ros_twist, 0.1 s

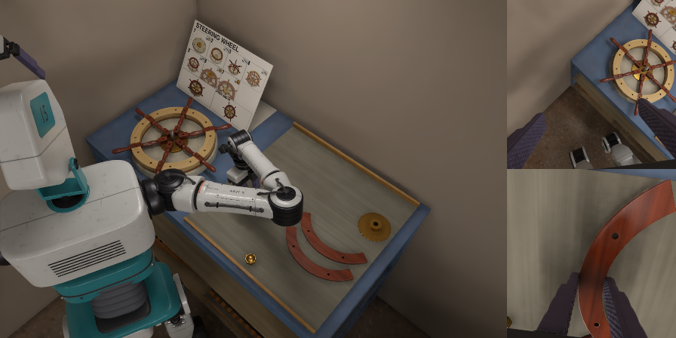R 115 -504 58, -19 -8 -98, 39 -92 0, 36. L 417 51 529, 27 -25 -93, -23 -95 19, 128. Base. Camera -639 -185 1311, 55 -24 -80, -39 -92 0

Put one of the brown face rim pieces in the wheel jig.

right_twist: {linear: {x: 0.144, y: 0.053, z: 0.177}, angular: {x: 0.01, y: 0.02, z: -0.74}}
right_gripper: {position: 0.000}
left_twist: {linear: {x: 0.000, y: 0.000, z: 0.000}, angular: {x: 0.00, y: 0.00, z: 0.00}}
left_gripper: {position: 0.128}
cmd_vel: {linear: {x: 0.000, y: 0.000}, angular: {z: 0.00}}
